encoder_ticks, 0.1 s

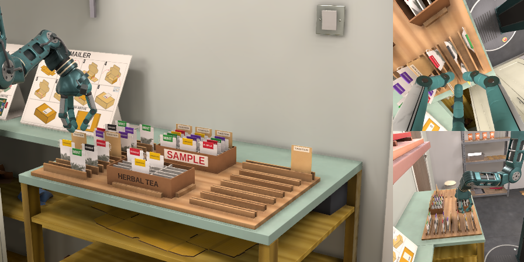R joints -20 1 101 -39 -91 -109, 407 39 137, 0 -2 -100, -55 84 -1, 20, tips 0 -18 153, 16 9 152, -16 9 152. Torso joints 830. Base. Camera -853 -1279 614, 78 56 -27, 58 -82 -1
1826,2062,3202,1599,1010,809,20,0,-18,153,16,9,152,-16,9,152,830,0,0,2048

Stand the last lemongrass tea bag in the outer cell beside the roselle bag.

1769,2074,3198,1595,972,845,20,0,-18,153,16,10,152,-16,10,152,830,0,0,2048
